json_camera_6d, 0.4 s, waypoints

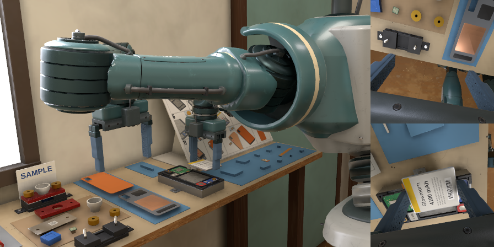R 53 104 1088, 0 98 21, 68 15 -71, 74. L -129 73 842, 4 97 23, 72 -19 67, 110. Base. Camera 415, -4 -97 -23
{"right": {"position": [0.053, 0.104, 1.088], "rotation": [0.731, -0.141, 0.668, 0.682, 0.154, -0.715], "gripper": 0.074}, "left": {"position": [-0.129, 0.073, 0.842], "rotation": [-0.694, -0.144, 0.705, 0.719, -0.189, 0.669], "gripper": 0.110}, "base": [0.000, 0.000, 0.000]}

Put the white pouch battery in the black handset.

{"right": {"position": [0.021, 0.123, 1.069], "rotation": [0.726, -0.113, 0.678, 0.687, 0.163, -0.708], "gripper": 0.072}, "left": {"position": [-0.129, 0.073, 0.842], "rotation": [-0.694, -0.144, 0.705, 0.719, -0.190, 0.669], "gripper": 0.110}, "base": [0.000, 0.000, 0.000]}
